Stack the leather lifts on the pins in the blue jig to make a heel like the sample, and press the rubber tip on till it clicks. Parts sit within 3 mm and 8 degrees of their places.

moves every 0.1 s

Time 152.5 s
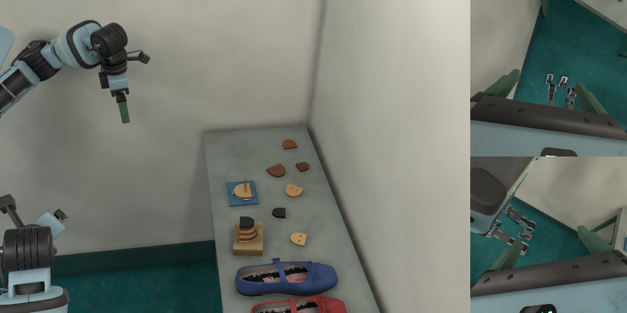C541 R395685398465566566567469567110e411705308 L417689513499600500530500405110e354665544

hold
B502499499
B509495498
B518491496
B528486494
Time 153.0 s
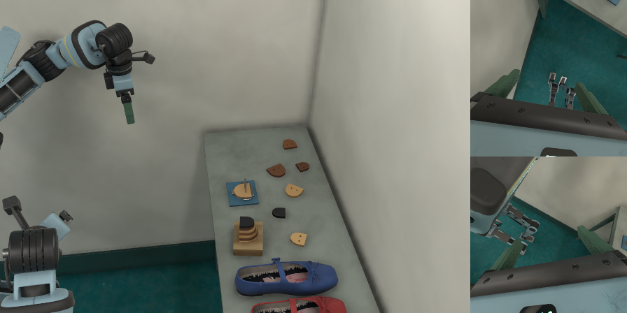C541 R400685396465566567568469566110e415705307 L423689511500600500529500404110e359665543

B536482491
B543477489
B549474488
B554472487
B558470486
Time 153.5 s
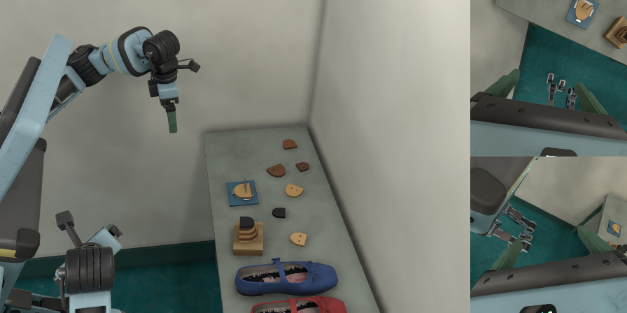C541 R428685387468566568571469563110e437705298 L456689501499600500525500403110e390665536

B560469486
B561468485
B561468485
B559469486
B556471487
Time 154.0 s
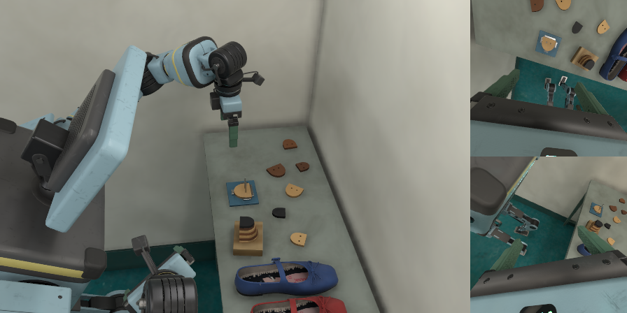C541 R462685374472566570574469560110e466705284 L497689486499600500520500402110e433665525

B552473487
B545477489
B538480491
B531484492
B523488494
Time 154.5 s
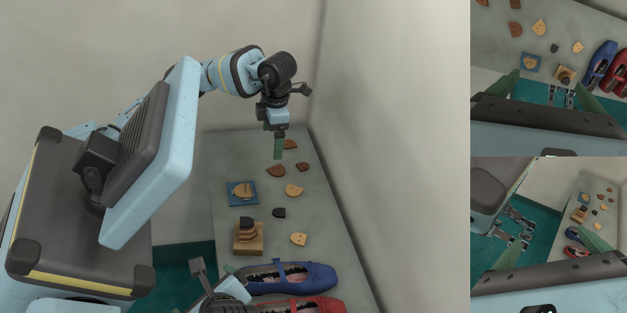C541 R485685364474566571576469557110e487705274 L523689475499600500516500401110e463665516

B515493496
hold
hold
hold
hold
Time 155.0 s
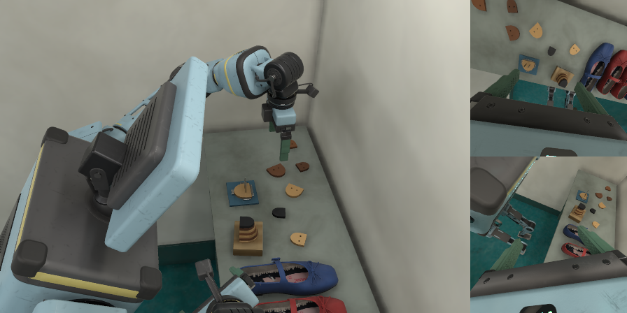C541 R486685363475566571576469557110e490705272 L525689474499600500516500401110e468665514

hold
hold
hold
L500501502500499500468
L502509509501495500500e494498505
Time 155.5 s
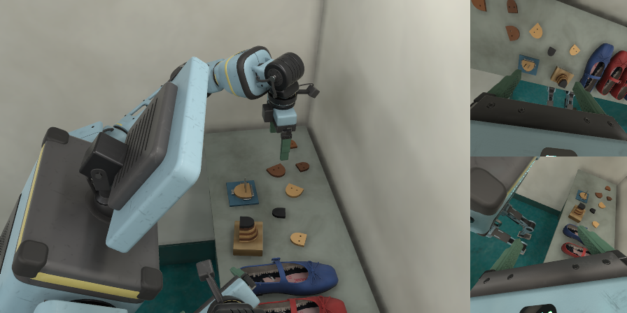C541 R487685363475566571576469556110e490705272 L526690474499600500517500402096e468666514

L504520519501489500500e487495510
L505529528503480501500e485498512
L504534534505472501500e490507511
L502534533507468501500e494511509
L500533530507468502500e495509507
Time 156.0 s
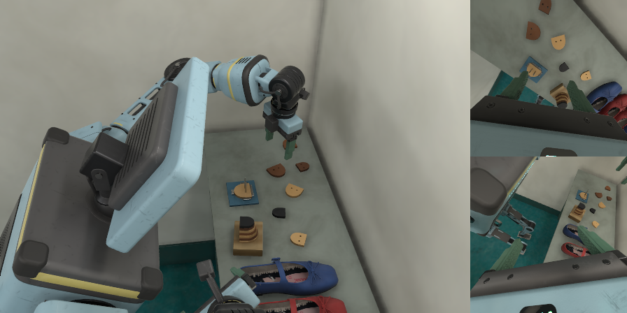C541 R487685363475566571576469556110e490705272 L527706490495600508558509419078e462667519

L499530527507468501500e496509506
L498528526508468500500e497509505
L498527525509469500500
L497526525509469499500
L496524523509469498500
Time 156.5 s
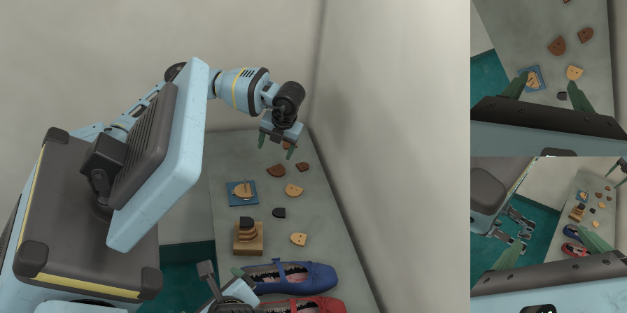C541 R487685363475566571576469556110e490705272 L526721504487598518593518467078e461672522

L496523522510469497500
L497523521510469497500
L497522520510469496500
L497522519510469494500
L499520517509471492500
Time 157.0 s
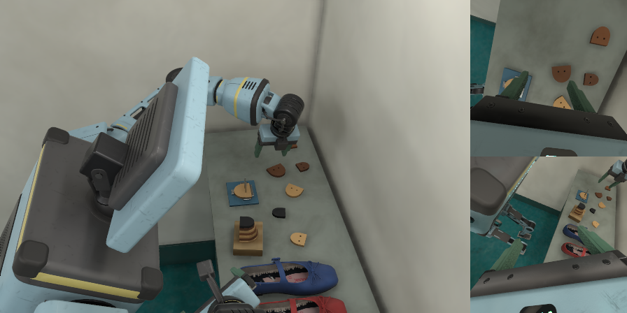C541 R487685363475566571576469556110e490705272 L524733514482595527596511527078e460677523

L501516512507476493500e499504502
L502512507506482494500e501501500
L502508504504488496500
L501505502502493497500
hold
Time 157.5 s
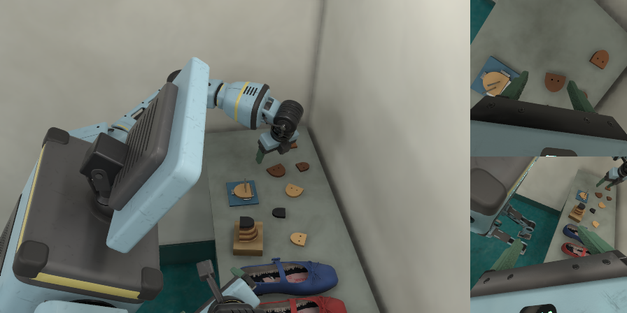C541 R487685363475566571576469556110e490705272 L524738518482594530586500551078e460679523

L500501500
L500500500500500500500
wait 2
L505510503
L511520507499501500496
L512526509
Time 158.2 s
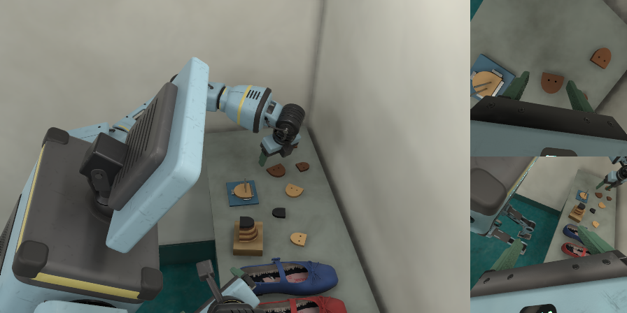C541 R487685363475566571576469556110e490705272 L527743520482594529586501550074e462681522

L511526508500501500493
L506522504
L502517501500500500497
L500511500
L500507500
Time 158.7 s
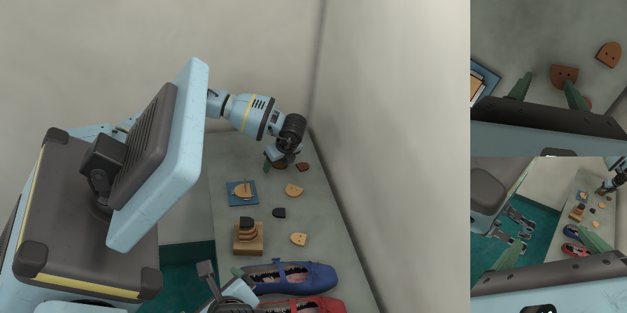C541 R487685363475566571576469556110e490705272 L529752521483594530587500550064e465685521

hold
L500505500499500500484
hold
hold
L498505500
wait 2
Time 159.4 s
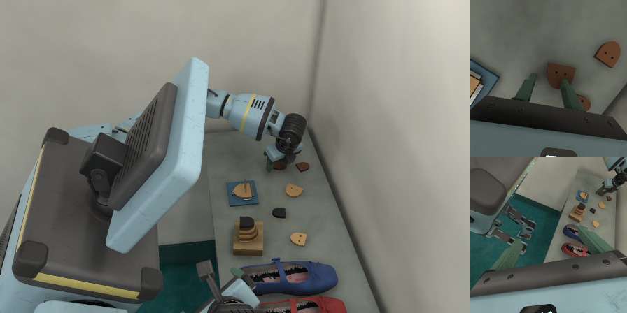C541 R487685363475566571576469556110e490705272 L530752521484594530586499550048e464685521

L498496500500500502529
L498488502
L501478508500499501500
L503475515500498501500
L504483519500497501500
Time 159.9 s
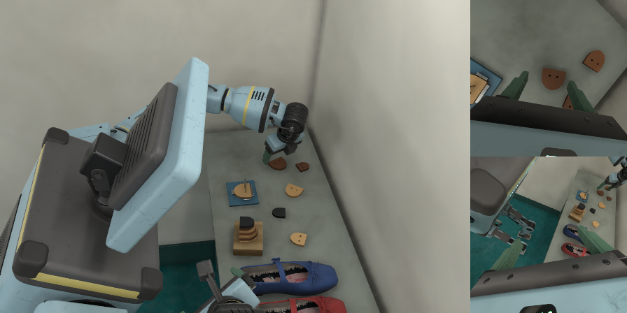C541 R487685363475566571576469556110e490705272 L530744526482594529585500552077e464683521

L505495518500497500500
L503503511
L501505504
L500503500
L500502500
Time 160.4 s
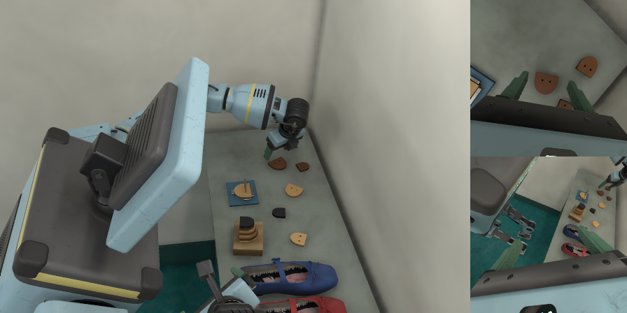C541 R487685363475566571576469556110e490705272 L531745530481594529584500554077e465683520

L500501500
hold
hold
L500508500500500500496
L500515499500500500490
L499518499
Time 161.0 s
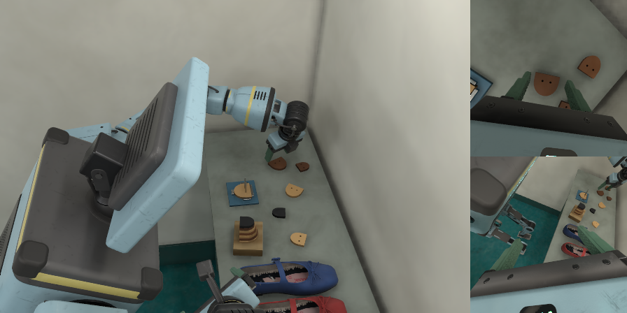C541 R487685363475566571576469556110e490705272 L531748529481594529584500554067e465684520

L499516500500500501496
L500512500
L500508500
hold
hold
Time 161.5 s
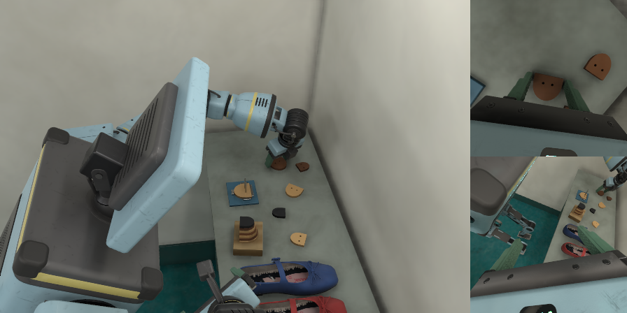C541 R487685363475566571576469556110e490705272 L531753529480594529584501554063e466687520

L500500500500500499484
hold
hold
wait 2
L500500500500501500490
hold
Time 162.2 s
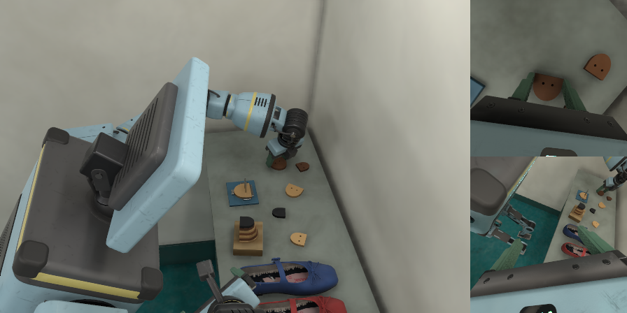C541 R487685363475566571576469556110e490705272 L531753529481594529585501553055e466687520

hold
L500488499e500491500
L499475498500503500500
L494465493500513500500
L488464487500524501500
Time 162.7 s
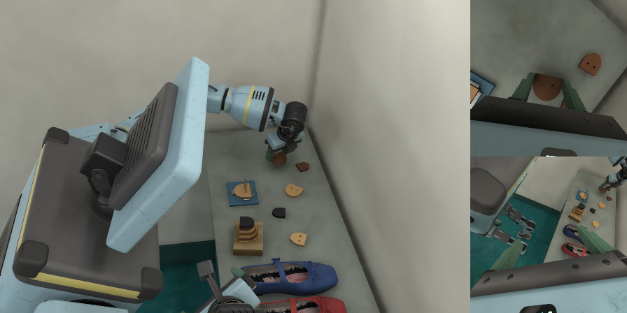C541 R487685363475566571576469556110e490705272 L530747529482594530587500550055e463682522

L486471483500532500500
L486482480500534501500
L485489479500535501500
L485493479500535500500
L485496479500536500500
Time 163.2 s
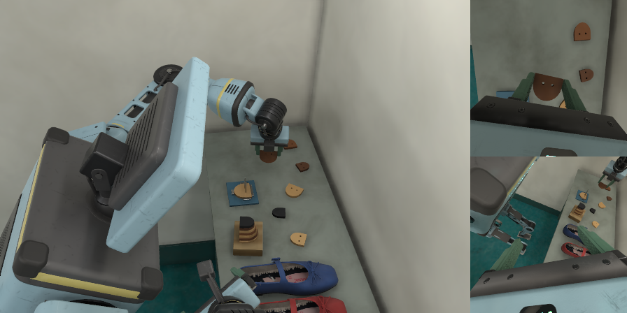C541 R487685363475566571576469556110e490705272 L523735519502594535600501491055e449678530

L485498479500536501500e475498511
L485499478500535501500
L485500478500535500500
L485500477500536500500
L484501477500536500500
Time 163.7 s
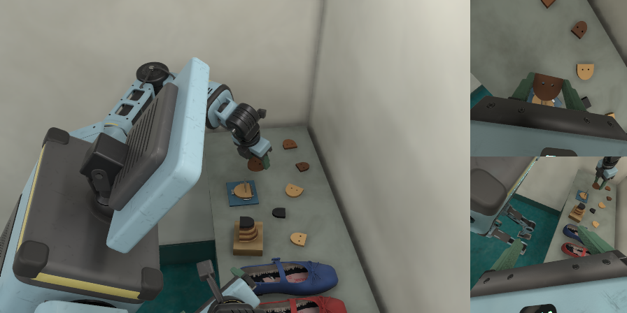C541 R487685363475566571576469556110e490705272 L514734505525594525568501427055e436679535

L484501476500535501500
L484501477500534501500
L486501481500529500500
L489502486500522500500
L494503491499513500500
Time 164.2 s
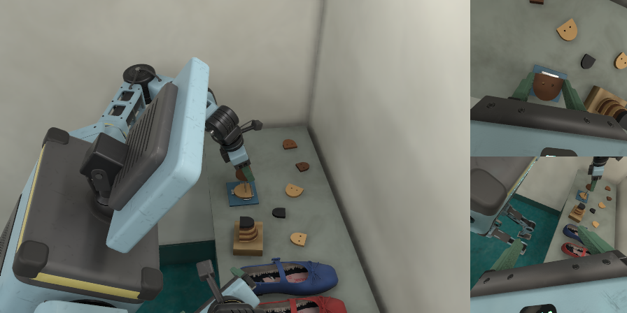C541 R487685363475566571576469556110e490705272 L507734495534594507518501402055e426682537

L498505496499506500500e497499499
L499504499500502500500
L500502500
hold
hold
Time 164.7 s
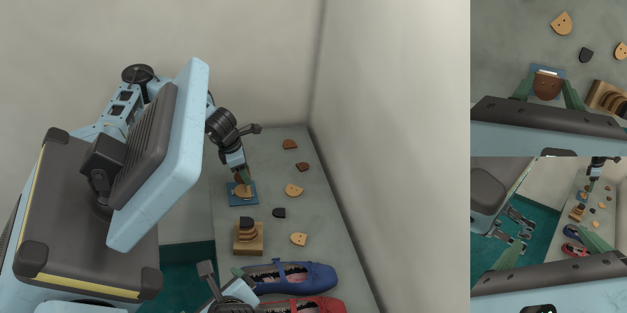C541 R487685363475566571576469556110e490705272 L506736493535594505513500401055e426682538

hold
L500503500500500501500
L501506500
L501507500500500501500
L500505500
L500504500
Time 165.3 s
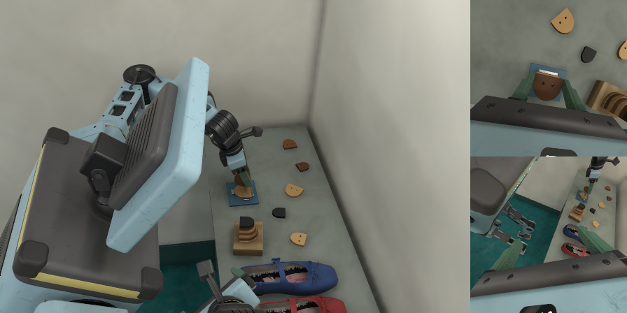C541 R487685363475566571576469556110e490705272 L506738493533594505513501401055e426682537

L500505500
hold
hold
hold
L500505500
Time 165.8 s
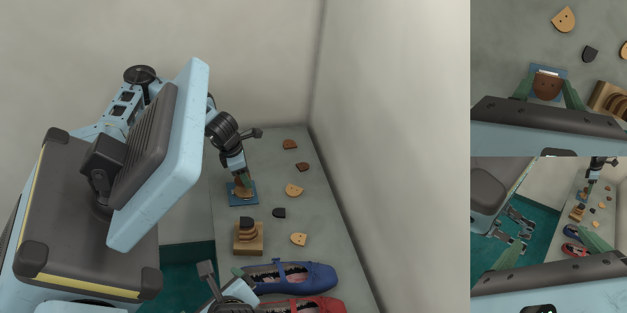C541 R487685363475566571576469556110e490705272 L506740493534594505513501401055e427683538

L500510500
L500514500
L500514500
L500515500
L500514500
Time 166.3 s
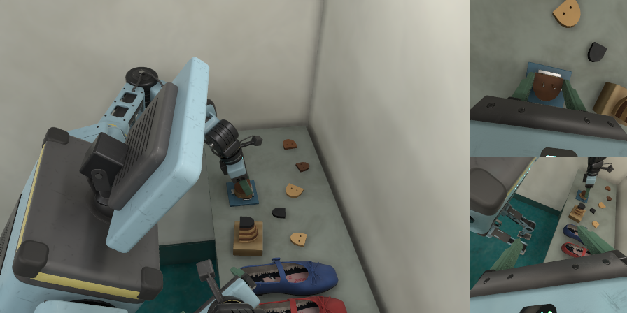C541 R487685363475566571576469556110e490705272 L506747493533594505513501401055e427685537

L500510500
L500506500
hold
hold
hold
L500501500500500500517
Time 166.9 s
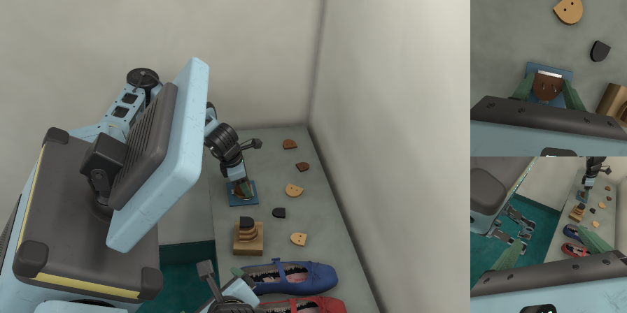C541 R487685363475566571576469556110e490705272 L506749493534594505513500401055e427685537

hold
hold
hold
L500493500
L500480500
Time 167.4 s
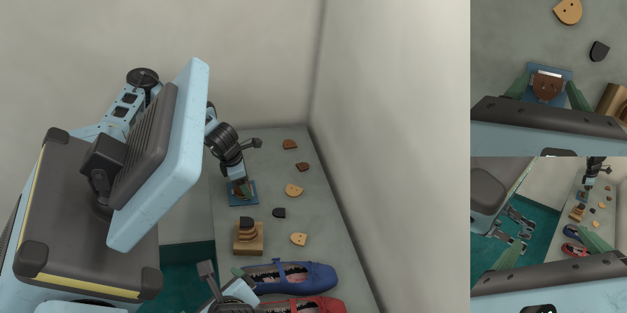C541 R487685363475566571576469556110e490705272 L506748493534594505513500401072e427685537

L510472501500493500500
Re500501500 L527474503500481500500e530484492
L543481504500470500500
L552489505500465500500
L554497505500462500500
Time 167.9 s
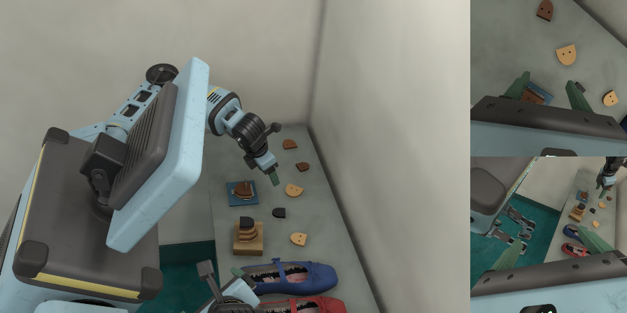C541 R487685363475566571576469557110e490705272 L525737496528594519555501416072e444679532

L554502505500462500500
L546508504500467500500e548498469
L534515503500476500500
L520516503500486499500
L508514502500494499500
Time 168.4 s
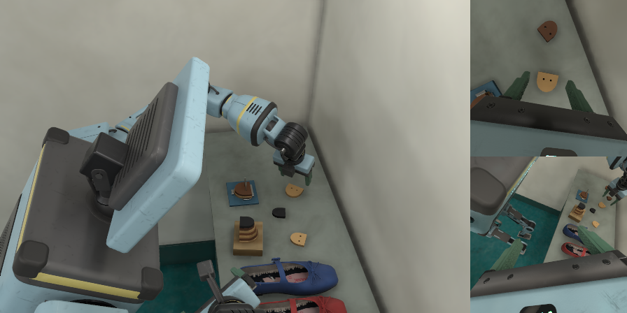C541 R487685363475566571576469557110e490705272 L544743498516594529586501449072e467679518

L502509501
hold
L500502500
hold
hold
hold
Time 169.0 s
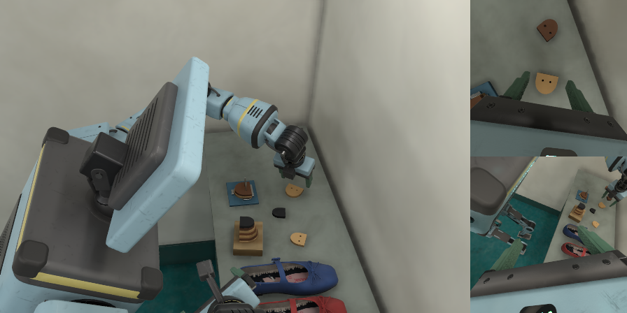C541 R487685363475566571576469556110e490705272 L544745498516594529586501449072e468680518

L499508500500500500497
L499515500
L500518500
L501516500500500500490
L500512500
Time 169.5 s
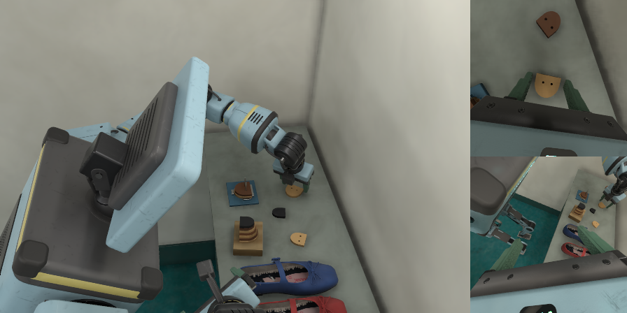C541 R487685363475566571576469556110e490705272 L544752498516594530586501450059e468683518

L500507500
hold
hold
L500500500500500500484
hold
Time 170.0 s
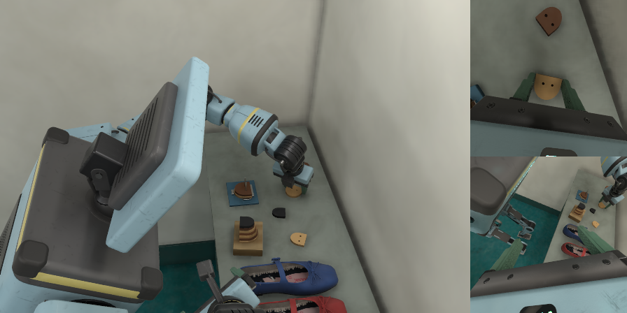C541 R487685363475566571576469556110e490705272 L544753498516594529586501450050e468684518

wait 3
L500500500500500500490
hold
hold
L499488500
L495474500500503500500
L484465499500512500500
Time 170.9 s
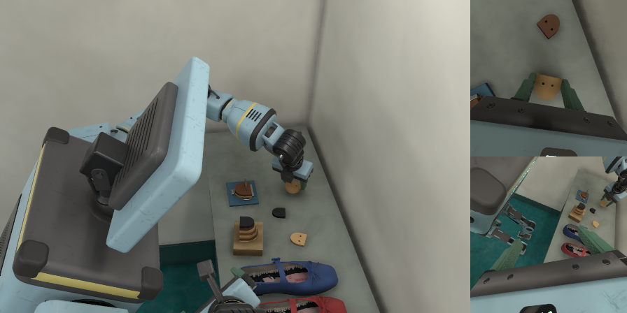C541 R487685363475566571576469556110e490705272 L542746498518594529584501446050e467682519

L471463498500521500500
L460470497500528500500e458487527
L452480496500533501500e451493528
L448490495500537501500e444502528
L449495494500537501500
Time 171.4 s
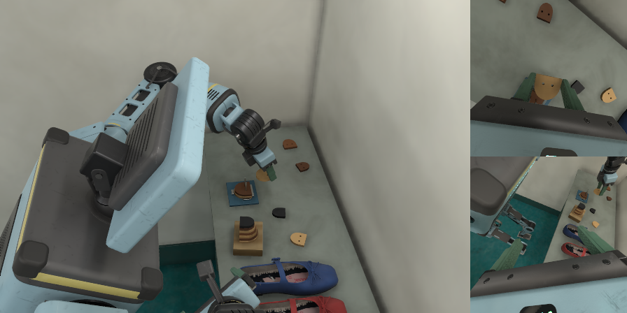C541 R487685363475566571576469556110e490706272 L522735496529594517547501412050e443678532

L457498495500531500500
L467501496500523501500
L480504497500514501500
L491506499500507501500
L497505500
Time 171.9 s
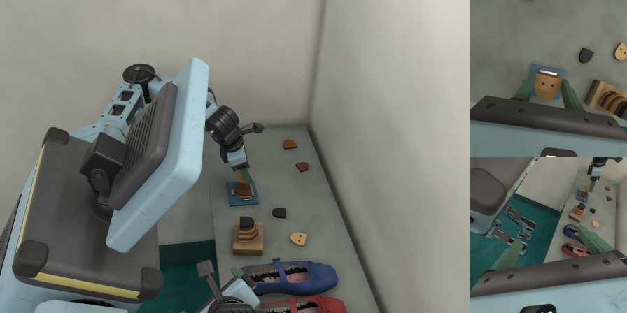C541 R487685363475566571576469556110e490705272 L507735494533594505512501401050e427682537

hold
L500501500
hold
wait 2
L500503499
L501506499
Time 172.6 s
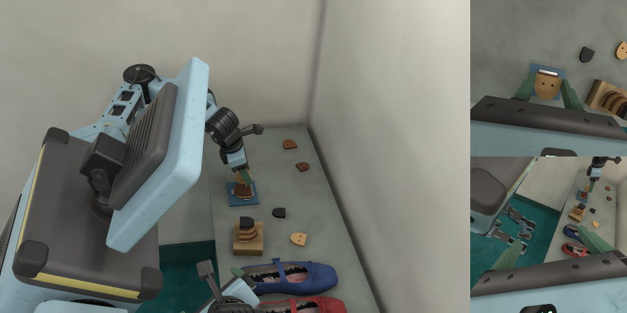C541 R487685363475566571576469556110e490705272 L506737493533594505512501401050e427682537

L501506500
L500505500
L500505500
L500505500
L500503500
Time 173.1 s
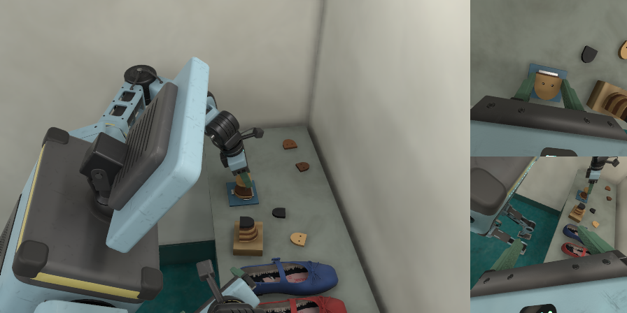C541 R487685363475566571576469556110e490705272 L507739493533594505512501401050e427683537

hold
hold
L500506500
L500513500
L500517500500500499500
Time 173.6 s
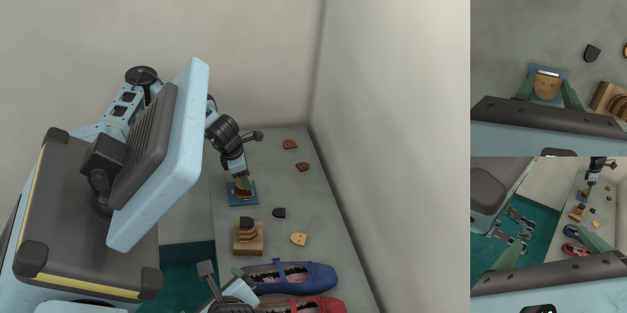C541 R487685363475566571576469556110e490705272 L507743493533594505512501401050e427683537

L500516500
L500511500
L500506500
hold
hold
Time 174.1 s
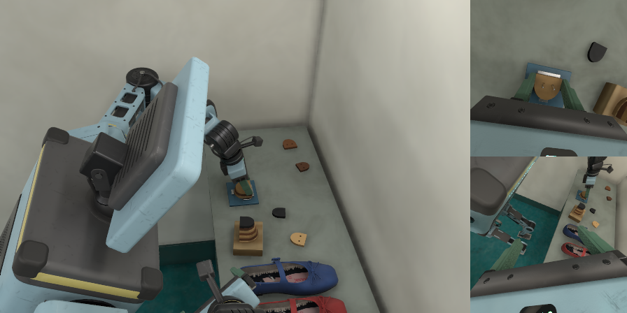C541 R487685363475566571576469556110e490705272 L507747493534594504512500401050e427685537

L500501500500500500517
hold
hold
hold
L500498500
L500488500
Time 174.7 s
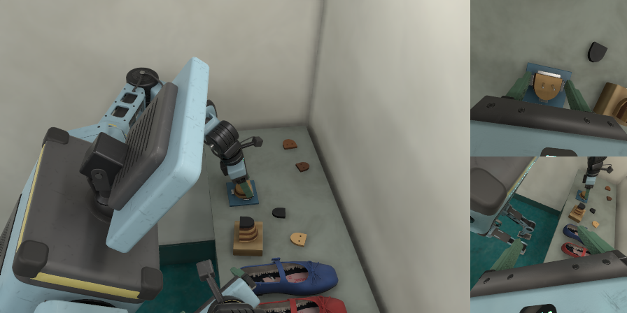C541 R487685363475566571576469556110e490705272 L507747493534594504512501401067e427685537

L502478503500497500500
L511476517500486500500e504490499
L522482531500475500500e510490497
L528489539500468499500e516492495
L529496542500465499500e521494494
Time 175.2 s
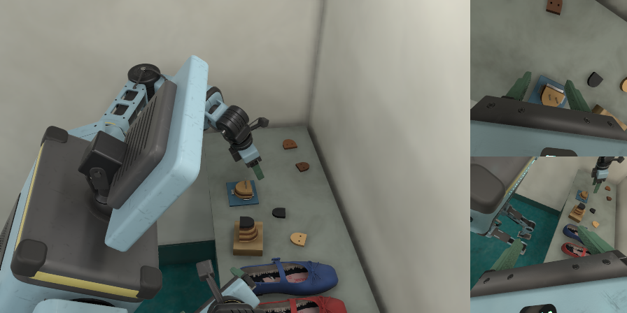C541 R487686363475566571576469556110e490705272 L514738505531594515542500409067e431681536

L529497544501464499500
L529498543501465499500
L528500542501465499500
L528500542501464499500
L528501542501464499500
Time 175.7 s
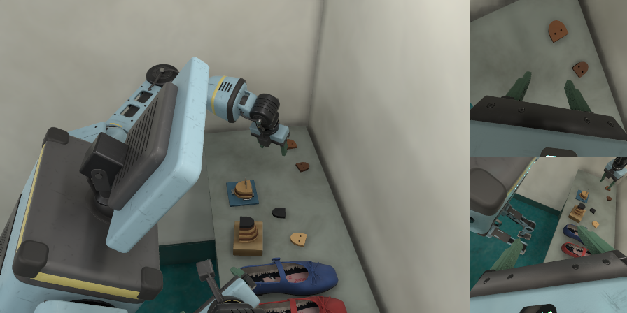C541 R487685363475566571576469556110e490705272 L529737528516593532589501455067e446679531

L527501541501466500500
L524503536501470500500
L521505530502474500500
L518507526502477500500
L516511523501480500500
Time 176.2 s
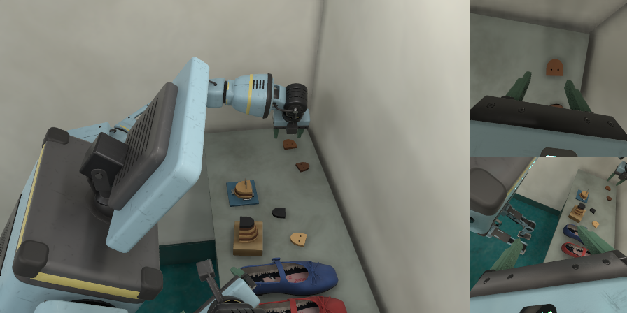C541 R487685363475566571576469556110e490705272 L541739546496593537600501507067e467681519

L513515518501484500500
L507515510501492500500
L502511504
L500506501
L500503500500500500500
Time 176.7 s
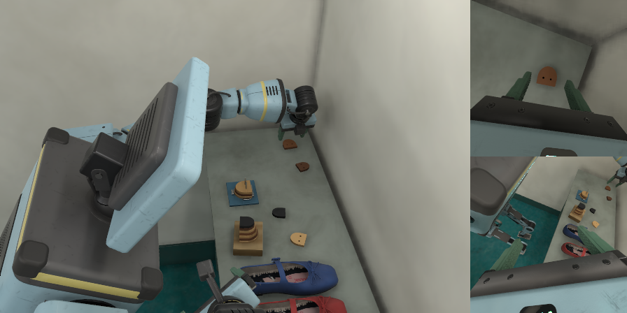C541 R487685363475566571576469556110e490705272 L544744551490592537598501522067e475686511

hold
hold
hold
hold
L500508500500500499497
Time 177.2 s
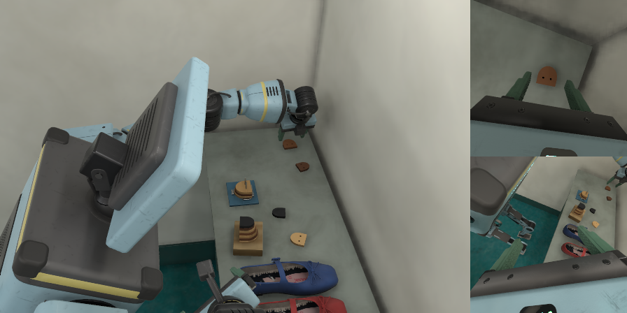C541 R487685363475566571576469556110e490705272 L544745551491593537597501522066e476686510

L500516500500500499491
L499518500
L500516500501500500496
L500511500
L500507499500500500500
